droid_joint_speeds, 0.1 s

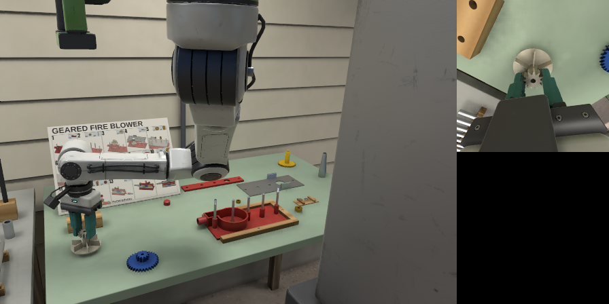R joints 32 47 -102 108 45 -94 121, 727 198 56, 0 0 -100, -67 -75 0, 32. Torso joints 562. Base. Camera -208 242 609, 84 -43 -33, -45 -89 4

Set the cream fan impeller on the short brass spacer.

[0.61, 0.12, -0.16, 0.54, 0.10, -0.21, -0.10, 0.77, -0.005, 0.000, 0.000, 0.00]
